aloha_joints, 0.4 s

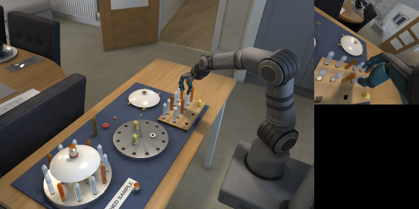R joints -48 13 -76 116 21 25 -8, 471 -171 978, 1 1 -100, 86 -52 0, 29, tips 13 19 104, 20 60 105, 6 60 105. Torso joints 509. Base. Camera 143 774 1607, 36 -72 -59, -88 -47 4
[-0.839, 0.233, -1.328, 2.017, 0.368, 0.439, -0.145, 0.36, 0.013, 0.019, 0.104, 0.020, 0.060, 0.105, 0.006, 0.060, 0.105, 0.509, 0.000, 0.000, 0.000]

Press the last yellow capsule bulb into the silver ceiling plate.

[-0.537, 0.382, -1.228, 2.058, 0.480, 0.349, -0.061, 0.36, 0.013, 0.019, 0.104, 0.020, 0.059, 0.105, 0.005, 0.060, 0.105, 0.509, 0.000, 0.000, 0.000]
